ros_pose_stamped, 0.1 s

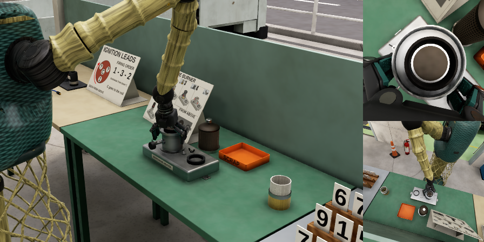R 603 -281 104, 26 9 -96, 33 -94 0, 112. Base. Camera -748 -1468 909, 71 59 -37, 64 -77 0
pose: {position: {x: 0.6027, y: -0.2806, z: 0.1040}, orientation: {x: -0.976, y: -0.165, z: -0.138, w: 0.023}}
gripper: {position: 0.1120}
base: {forward: 0.0000, left: 0.0000, turn_left: 0.000}

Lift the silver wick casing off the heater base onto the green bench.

pose: {position: {x: 0.6189, y: -0.2751, z: 0.1033}, orientation: {x: -0.976, y: -0.166, z: -0.139, w: 0.024}}
